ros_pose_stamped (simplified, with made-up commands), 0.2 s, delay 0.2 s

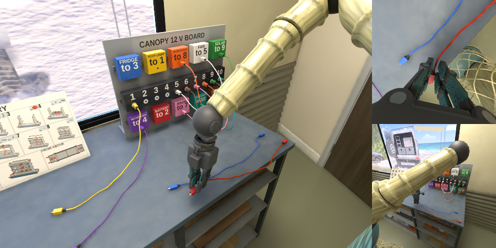R 541 -148 915, -1 16 -99, -98 -19 -2, 14. Camera 230 162 1439, 64 -54 -55, -66 -75 -3
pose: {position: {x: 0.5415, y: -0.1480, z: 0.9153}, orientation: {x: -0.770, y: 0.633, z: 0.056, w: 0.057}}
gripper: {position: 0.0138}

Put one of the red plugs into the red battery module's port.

pose: {position: {x: 0.5839, y: -0.1685, z: 0.9685}, orientation: {x: -0.605, y: 0.792, z: 0.047, w: 0.071}}
gripper: {position: 0.0001}
